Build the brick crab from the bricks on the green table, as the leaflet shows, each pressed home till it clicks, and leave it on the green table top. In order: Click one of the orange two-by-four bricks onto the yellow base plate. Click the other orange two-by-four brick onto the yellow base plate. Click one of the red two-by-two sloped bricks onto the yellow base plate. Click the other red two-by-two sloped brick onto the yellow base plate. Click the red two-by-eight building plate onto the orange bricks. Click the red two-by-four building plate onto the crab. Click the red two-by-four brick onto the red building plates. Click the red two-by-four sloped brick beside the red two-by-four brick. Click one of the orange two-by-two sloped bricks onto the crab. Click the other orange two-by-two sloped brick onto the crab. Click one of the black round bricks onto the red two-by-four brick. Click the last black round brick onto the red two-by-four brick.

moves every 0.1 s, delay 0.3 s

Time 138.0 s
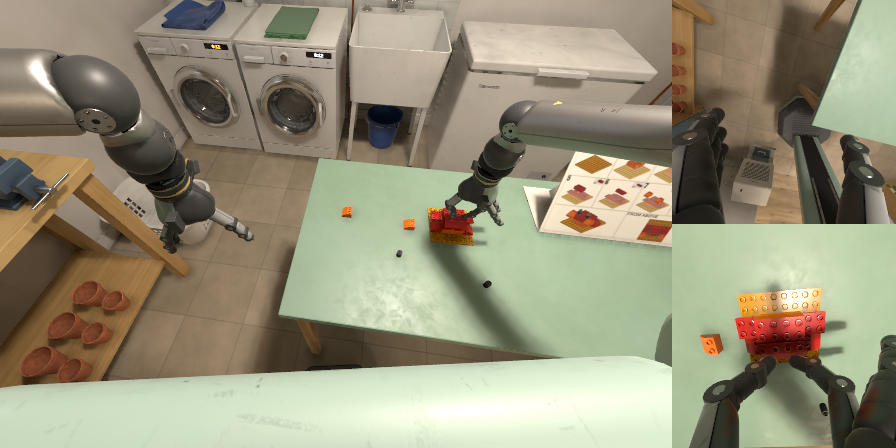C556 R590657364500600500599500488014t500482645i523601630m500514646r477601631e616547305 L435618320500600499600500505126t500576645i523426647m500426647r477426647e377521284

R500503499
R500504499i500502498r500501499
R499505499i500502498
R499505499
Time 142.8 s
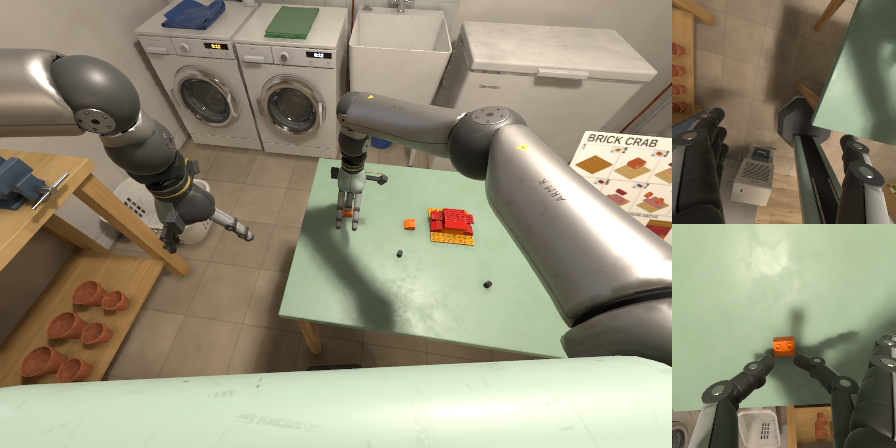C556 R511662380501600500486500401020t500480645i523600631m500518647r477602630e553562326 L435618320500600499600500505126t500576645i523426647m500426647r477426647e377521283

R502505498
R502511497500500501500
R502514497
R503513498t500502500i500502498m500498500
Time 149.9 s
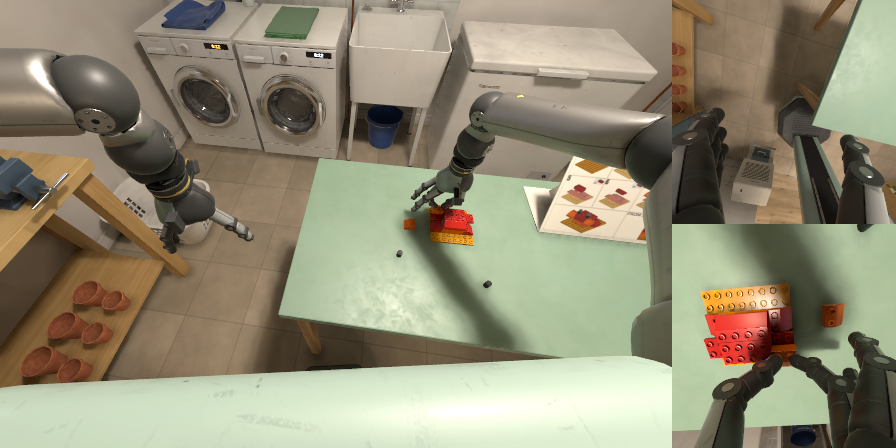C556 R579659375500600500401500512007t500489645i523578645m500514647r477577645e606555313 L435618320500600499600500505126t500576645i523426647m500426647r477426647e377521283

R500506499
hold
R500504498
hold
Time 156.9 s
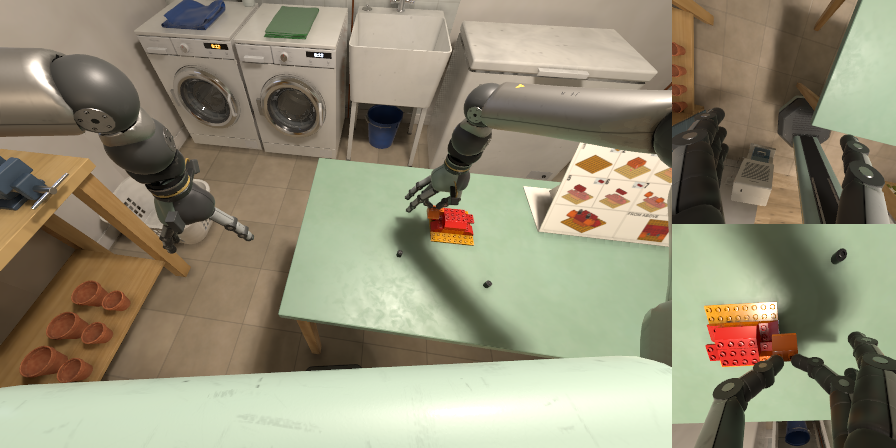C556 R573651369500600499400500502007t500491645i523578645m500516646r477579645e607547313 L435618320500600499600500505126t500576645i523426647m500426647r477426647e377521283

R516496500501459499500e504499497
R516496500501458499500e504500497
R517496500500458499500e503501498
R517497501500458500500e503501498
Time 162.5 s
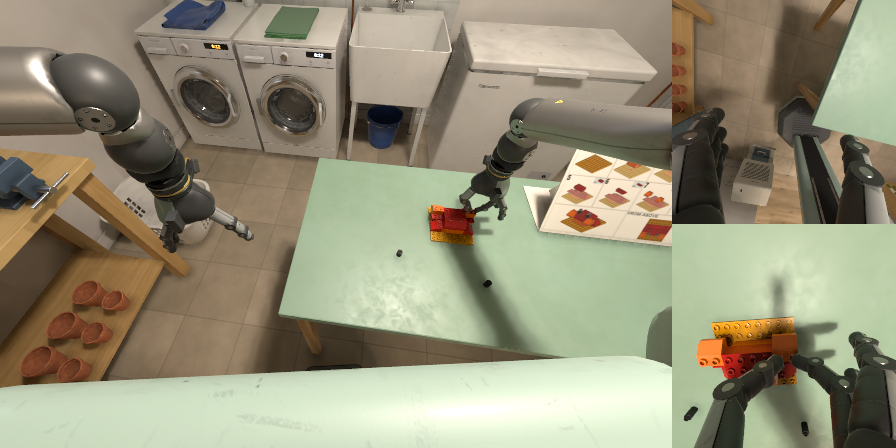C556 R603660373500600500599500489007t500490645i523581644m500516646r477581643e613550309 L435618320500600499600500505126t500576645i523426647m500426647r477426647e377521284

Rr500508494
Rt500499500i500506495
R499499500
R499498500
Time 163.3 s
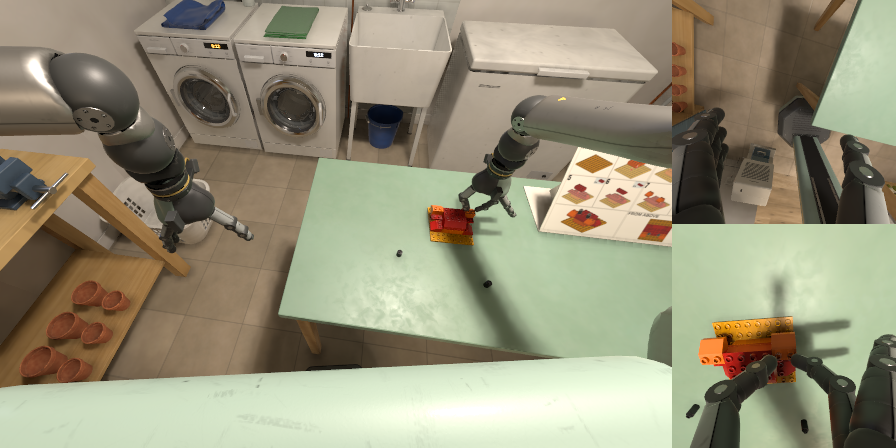C556 R603658372500600499599500489015t500483645i523600632m500515647r477603629e613550308 L435618320500600499600500505126t500576645i523426647m500426647r477426647e377521283

R501491458501509500500
R501495450501511500500
R502498446500513500500
R501500445499514500500
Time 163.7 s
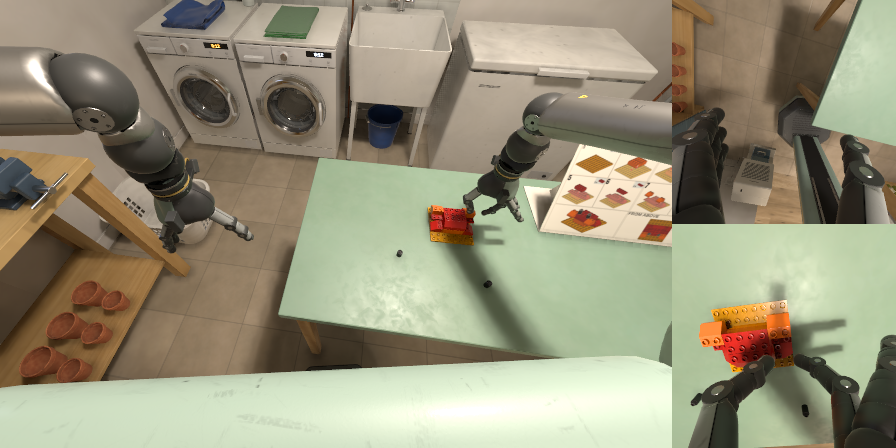C556 R603654364500600500598500482023t500479645i523602630m500520647r477603629e619547303 L435618320500600499600500505126t500576645i523426647m500426647r477426647e377521283

R501503446500515501500e523502462
R500506448500514501500e520504463
R500510450500514500500
R501514455499514500500
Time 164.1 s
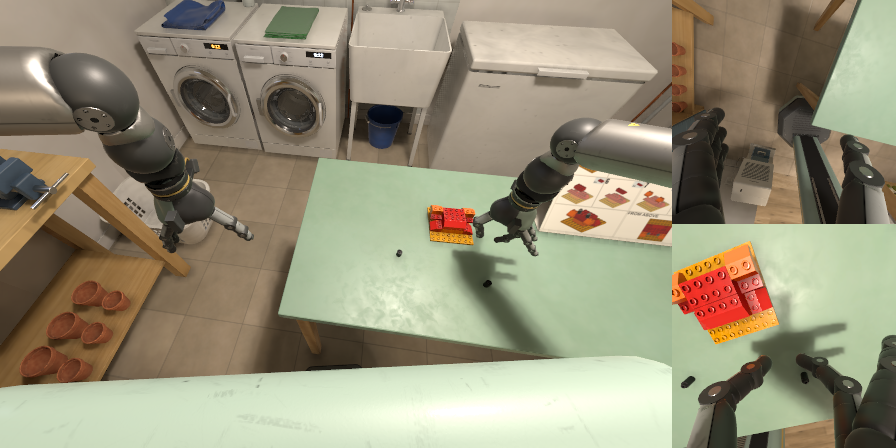C556 R603654341500600500593500463026t500477645i523602629m500521647r477603629e633547286 L435618320500600499600500505126t500576645i523426647m500426647r477426647e376521284

R500516469500512500500
R500518482500509500500
R499515493500506500500
R499509498
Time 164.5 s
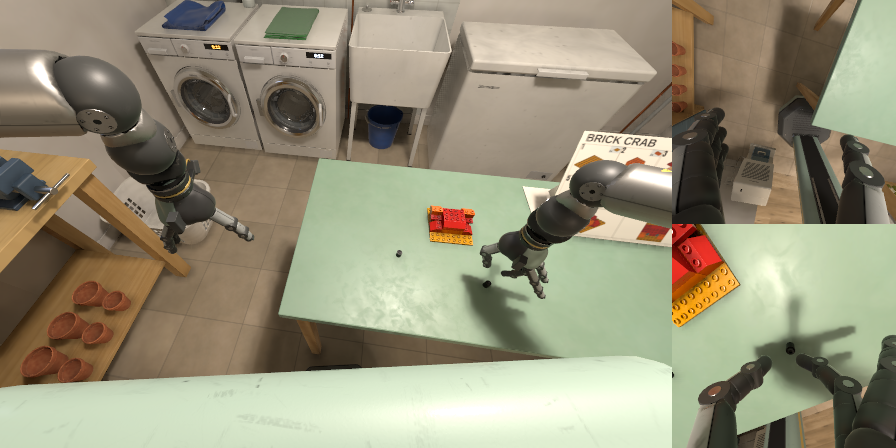C556 R604659321500600501583500444026t500477645i523602629m500521647r477603629e641551270 L435618320500600499600500505126t500576645i523426647m500426647r477426647e376521284

R499503500500501500500
R500500499
hold
hold
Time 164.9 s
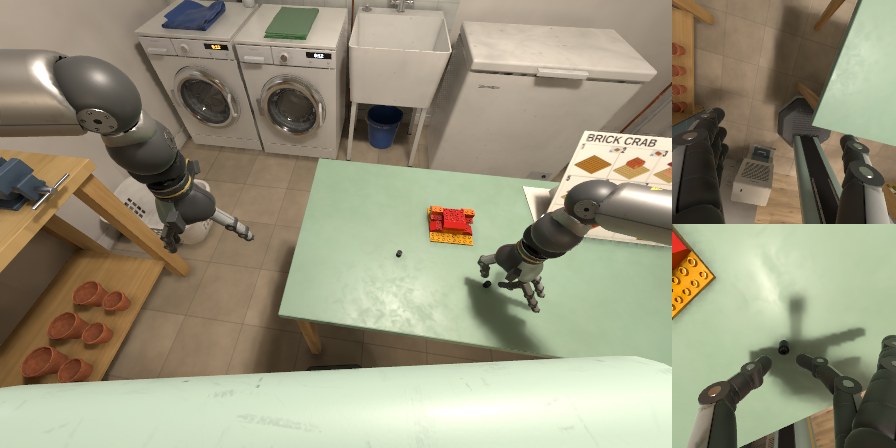C556 R604665318500600501579500438026t500477645i523602629m500521647r477603629e641553269 L435618320500600499600500505126t500576645i523426647m500426647r477426647e377521284

hold
hold
R499505500
R500510500499500501500
R500513500
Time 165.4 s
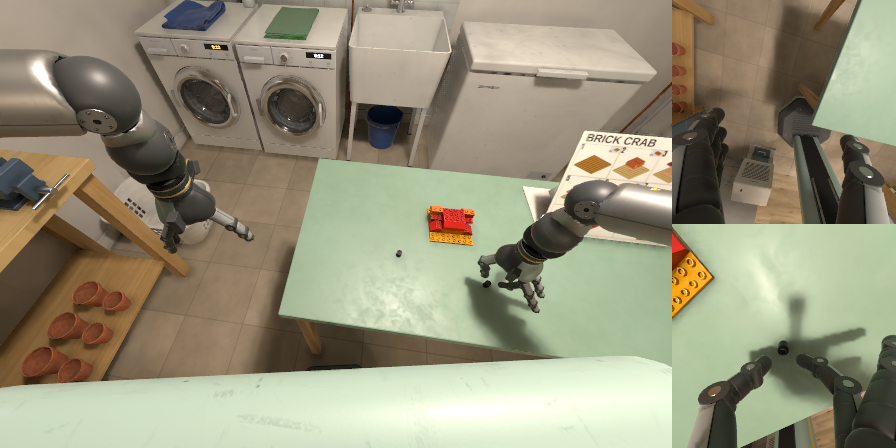C556 R604665318500600501578500438026t500477645i523602629m500521647r477603629e641553269 L435618320500600499600500505126t500576645i523426647m500426647r477426647e376521284

R499513500t500502500m500497500
R499509499t500505500m500494500
R500505499
Rt500505500m500494500
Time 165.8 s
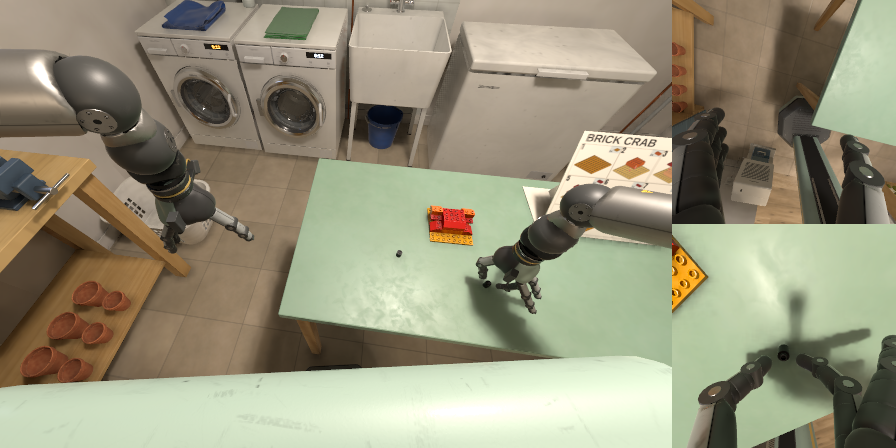C556 R604669319499600500578500438026t500477645i523602629m500521647r477603629e640554271 L435618320500600499600500505126t500576645i523426647m500426647r477426647e377521284

Rt500505500m500494500
Rt500505500m500494500
Rt500503500m500497499
Rt500504498i500499501m500492496r500499501
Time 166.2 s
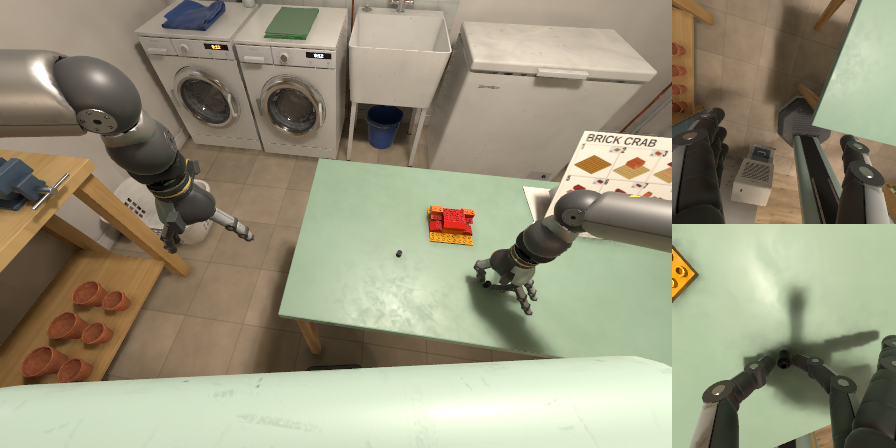C556 R604672319500600500578500438017t500481645i523602629m500516647r477603629e640555272 L435618320500600499600500505126t500576645i523426647m500426647r477426647e377521284

Rt500509496i500494505m500485493r500496503
Rt500513494m500479490r500493506
Ri500494505m500481491r500493505
Ri500494505m500480491r500494505
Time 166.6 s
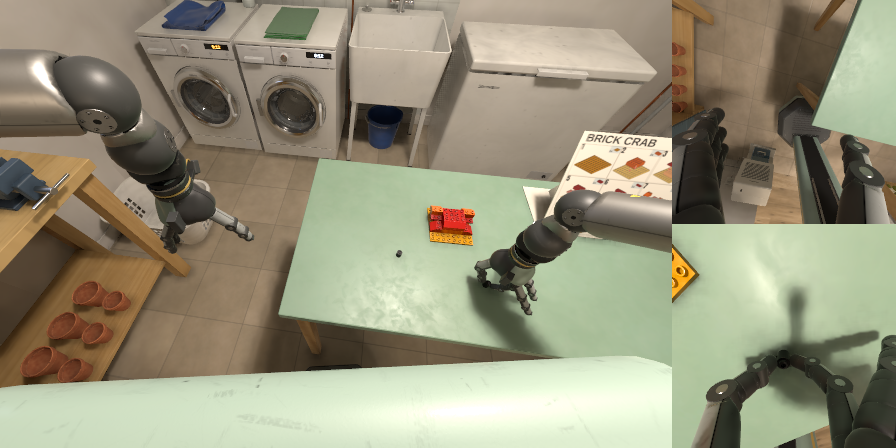C556 R604672319500600500578500438011t500484645i523602630m500513647r477602630e640555272 L435618320500600499600500505126t500576645i523426647m500426647r477426647e377521284

Ri500493505r500494505
R499498499i500493505r500493504
R499493499i500494504r500494504
R500486500i500494504r500495503
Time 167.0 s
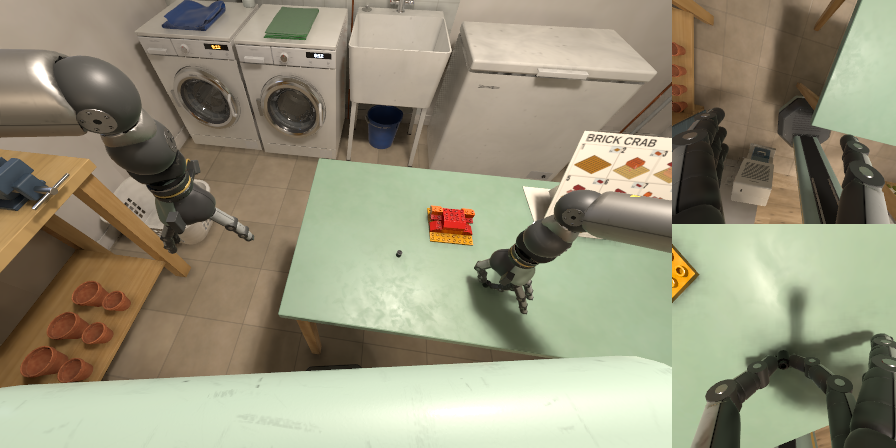C556 R604672319500600500578500438010t500485644i523595636m500512646r477595636e640555272 L435618320500600499600500505126t500576645i523426647m500426647r477426647e377521284

R499477505500501500500i500495503r500493504
R498469513500503500500
R496467528500504499500
R494470541500505499500i500498501r500497502
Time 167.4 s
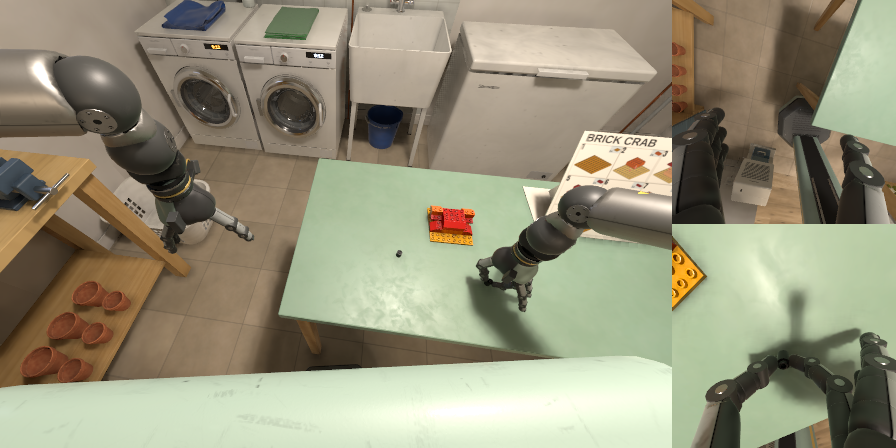C556 R604668319499600500578500438010t500485644i523587641m500512646r477588640e640554271 L435618320500600499600500505126t500576645i523426647m500426647r477426647e377521284

R493476551500506500500
R492483555500507500500
R492489555500507500500
R492492555500507500500i500498501r500501499
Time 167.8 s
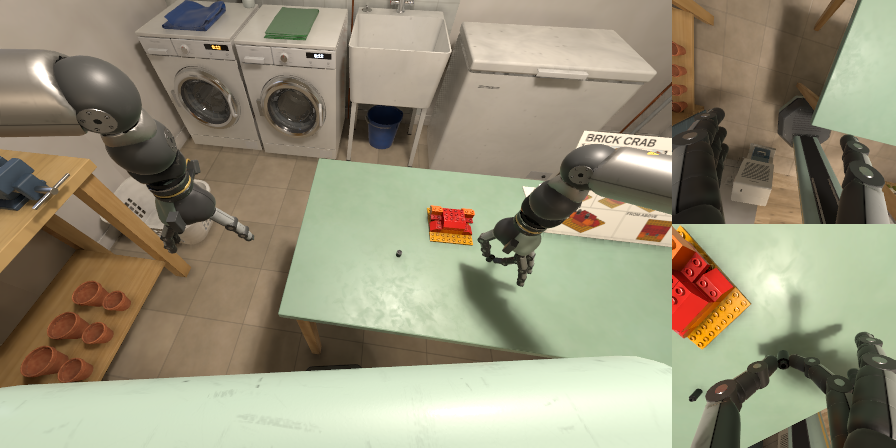C556 R602655333500600500574500433010t500485644i523584643m500512646r477582644e638551276 L435618320500600499600500505126t500576645i523426647m500426647r477426647e377521284

R493496552500507499500
R493500548501506499500
R494504538501505500500r500499500e469503531
R496508526501505500500
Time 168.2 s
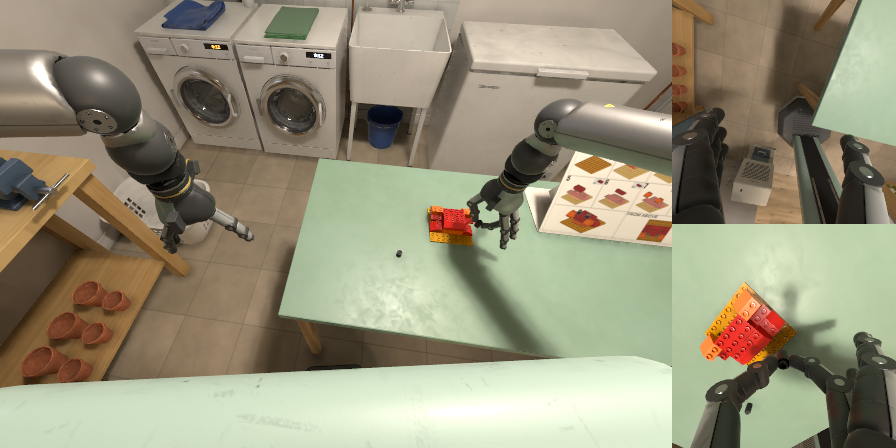C556 R599651357500600499566500425010t500485644i523583643m500512646r477581644e627549294 L435618320500600499600500505126t500576645i523426647m500426647r477426647e377521284

R499508513i500499500r500497501
R500507502
R500503499501501500500
Ri500497501r500498501
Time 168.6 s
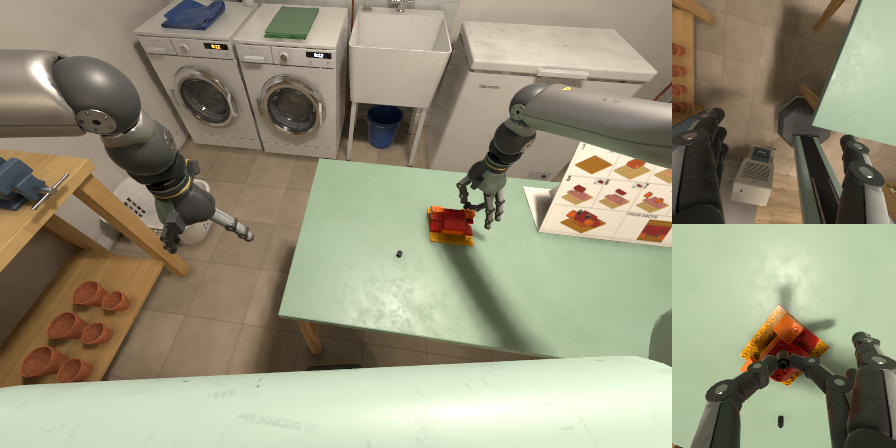C556 R597654372500600500560500420010t500485644i523582644m500512646r477580644e615550307 L435618320500600499600500505126t500576645i523426647m500426647r477426647e377521283

R500499499
hold
hold
R500502498499500499500
R499504498498499498500
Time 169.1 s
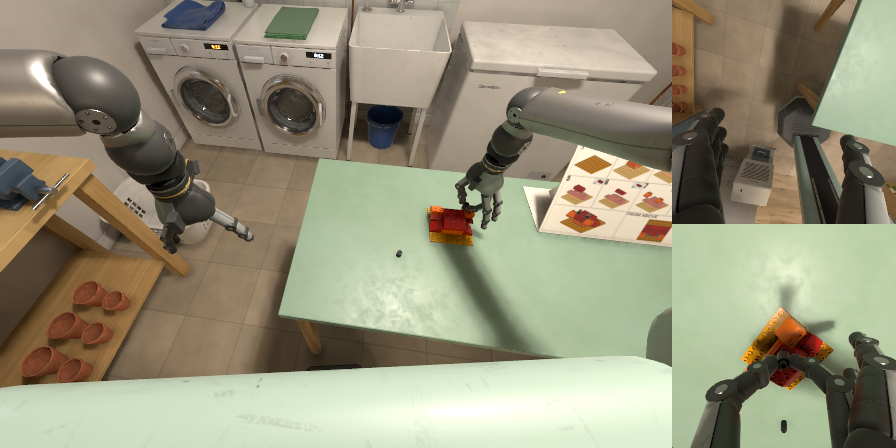C556 R597655373500600500559500420010t500485644i523579645m500512646r477578645e613552308 L435618320500600499600500505126t500576645i523426647m500426647r477426647e377521284

R499504498
R500503499
R500502499
hold
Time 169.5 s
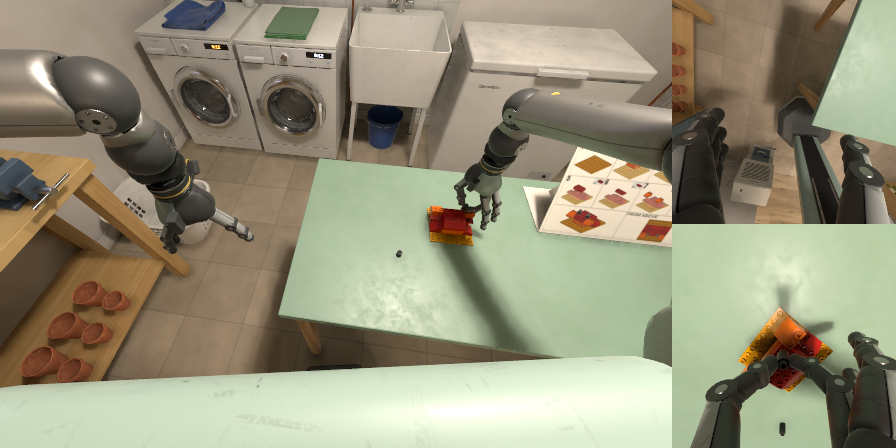C556 R597657373501600499560498420010t500485644i523578645m500512646r477577645e612552309 L435618320500600499600500505126t500576645i523426647m500426647r477426647e377521284

R500500498
hold
hold
hold
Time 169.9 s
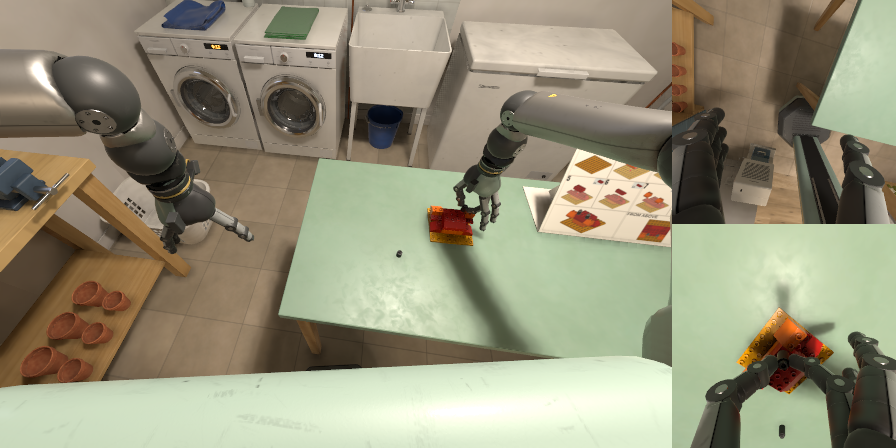C556 R597658373502600499560498420010t500485644i523578645m500512646r477577645e611553309 L435618320500600499600500505126t500576645i523426647m500426647r477426647e377521284

hold
R499499499499501500500
R499499500
R499500500
R500501498
R500503498
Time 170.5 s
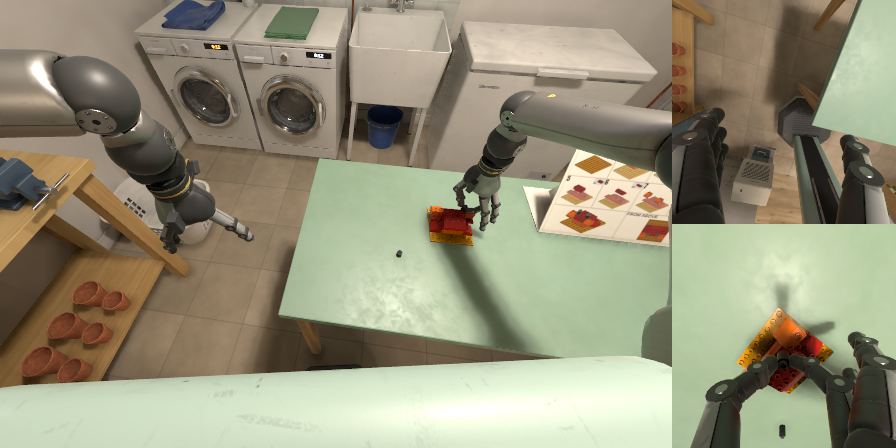C556 R597658373501600498559497420010t500485644i523578645m500512646r477577645e611553309 L435618320500600499600500505126t500576645i523426647m500426647r477426647e377521284

R500504498
R500504499
R500504499
hold
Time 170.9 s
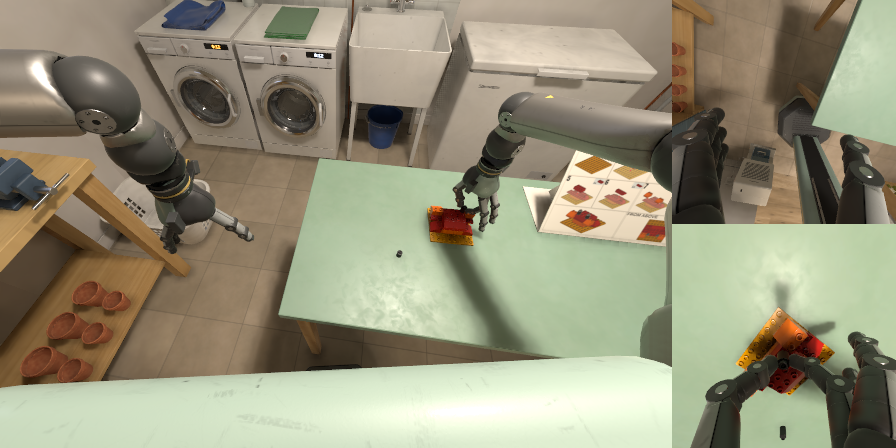C556 R597659373502600498559497420010t500485644i523578645m500512646r477577645e610554310 L435618320500600499600500505126t500576645i523426647m500426647r477426647e377521284

R500502499
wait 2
R500501499t500506498m500490496
R500500499t500500501m500499500
R500499499t500499500m500501500
hold
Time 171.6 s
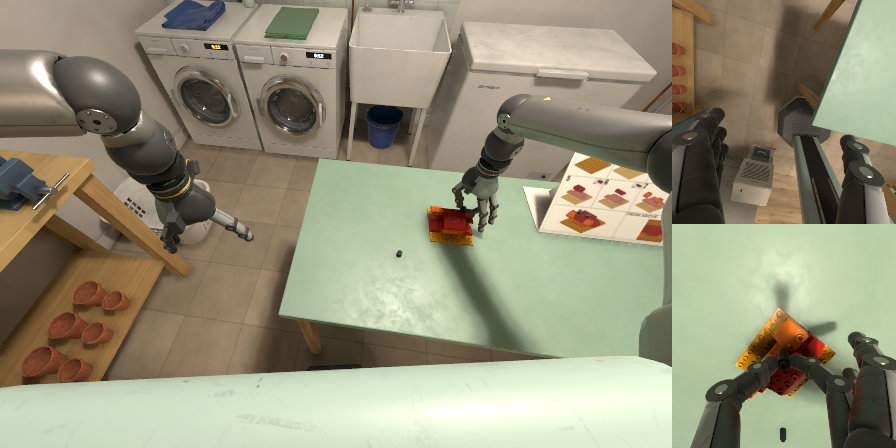C556 R597660373502600498559497420010t500485644i523578645m500513647r477577645e610554310 L435618320500600499600500505126t500576645i523426647m500426647r477426647e377521284

R500499499t500499499m500500499
Rm500501500
Rt500495500i500502499m500505500r500502499
Rt500493500i500512494m500507500r500513493
Rt500495501i500514492m500505500r500517491
R500493499t500498501i500514492m500502500r500517490
R500482499i500513491r500513491
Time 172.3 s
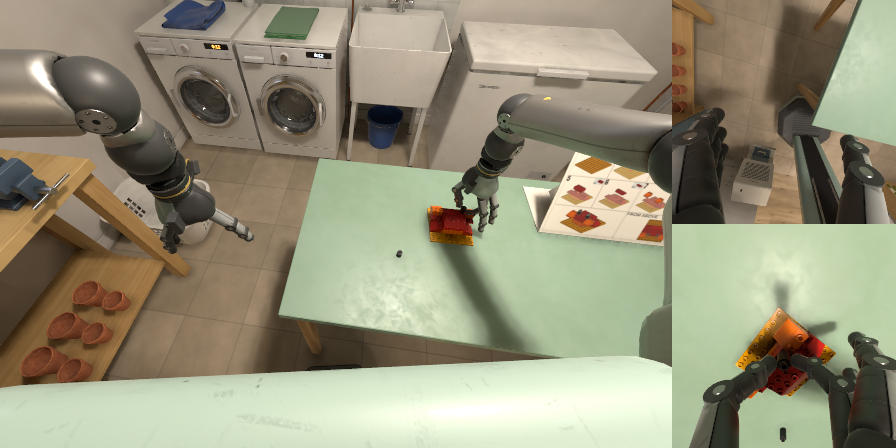C556 R597660373502600497559497420016t500482644i523578645m500516647r477577645e610554310 L435618320500600499600500505126t500576645i523426647m500426647r477426647e377521284

R494477495500503500500t500499500i500511492m500501500r500506495
R482481487500509500500i500508494r500504497
R468488479500516500500r500504496
R458494473501524500500
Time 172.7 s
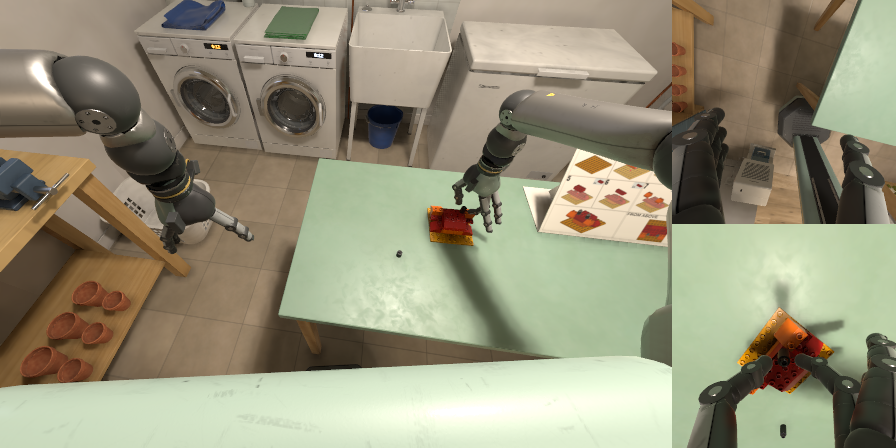C556 R597657373502600498559497420025t500478645i523594636m500520647r477596635e611552309 L435618320500600499600500505126t500576645i523426647m500426647r477426647e377521283

R452498469501530501500i500502498r500503497e502502498 Le501500501
R450501468500533501500e497499503
R450503469500533500500e491502507
R449506468500534500500e489506508
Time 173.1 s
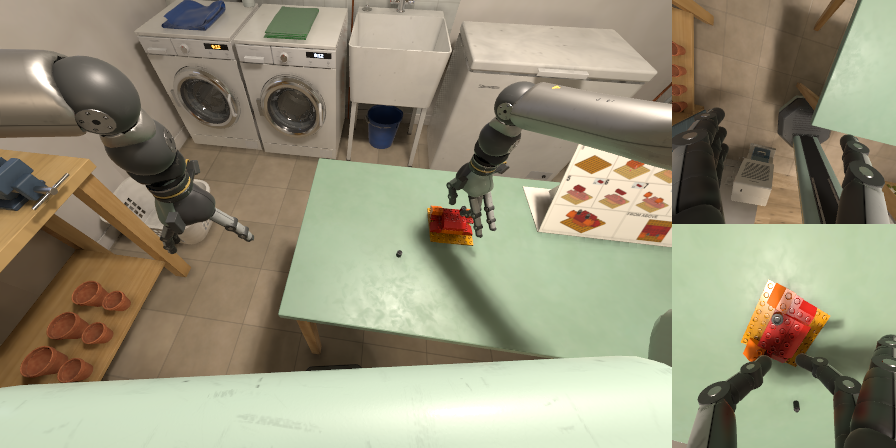C556 R585651366501600498539498408027t500477645i523601631m500521647r477601631e615551307 L435618320500600499600500505126t500576645i523426647m500426647r477426647e377521284

R452510469500534501500
R456514472500534501500
R465518478501532500500
R478522485501527500500
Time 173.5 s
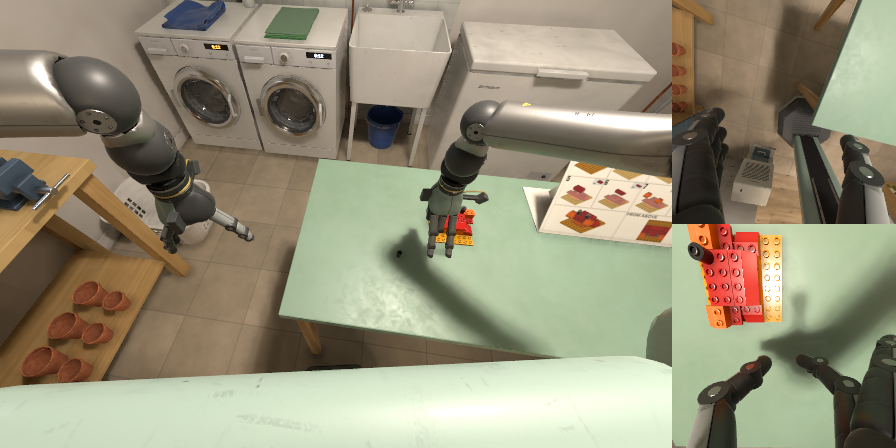C556 R563653352501600499490499400027t500477645i523601631m500521647r477602629e613552308 L435618320500600499600500505126t500576645i523426647m500426647r477426647e377521284

R490520493500519500500
R497514497500511501500
R500507499500505501500
R501503499500502500500
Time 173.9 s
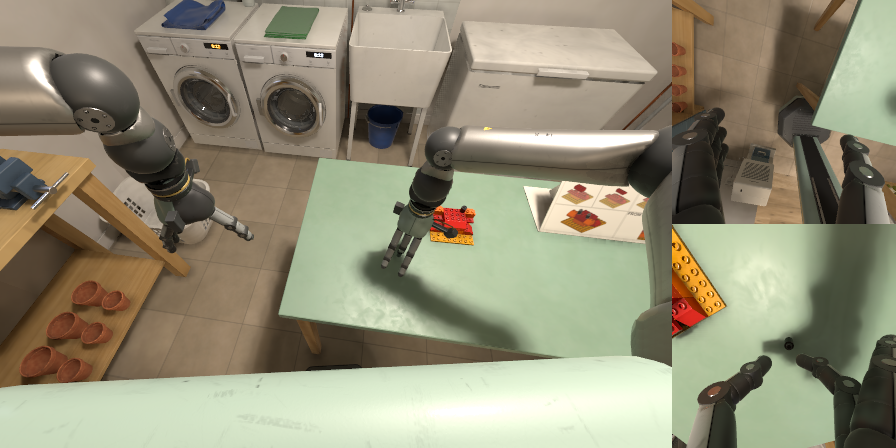C556 R548660343501600500447501415027t500477645i523601631m500521647r477602629e607559312 L435618320500600499600500505126t500576645i523426647m500426647r477426647e377521283

R500500499
hold
hold
hold
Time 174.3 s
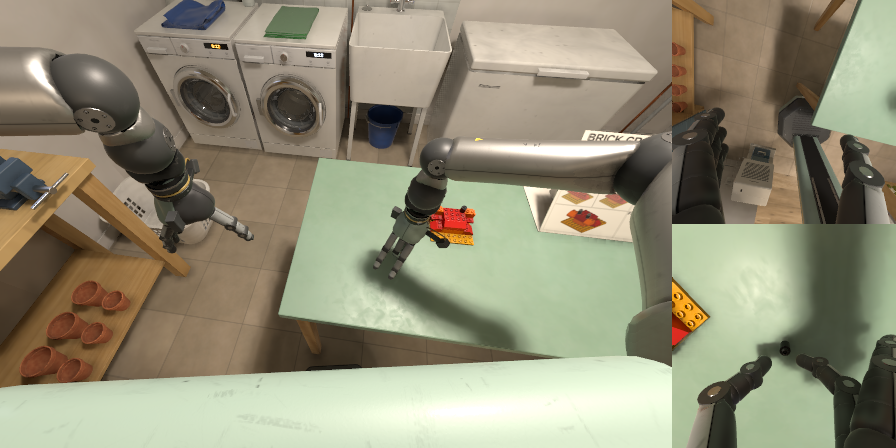C556 R547665342500600500438500422027t500477645i523601631m500521647r477602629e606562312 L435618320500600499600500505126t500576645i523426647m500426647r477426647e377521283

hold
hold
R501499499
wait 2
R500505499
R500511499
R500514498
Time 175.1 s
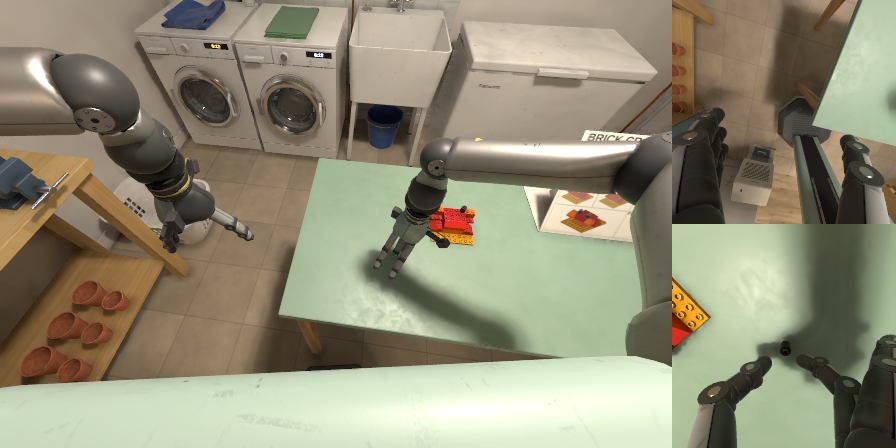C556 R548664342501600500438500422027t500477645i523601631m500521647r477602629e606562312 L435618320500600499600500505126t500576645i523426647m500426647r477426647e377521283

R500514498t500502500i500502498m500498500
R500510499t500505500m500495500
R500505499m500495500
Rt500505500m500495500
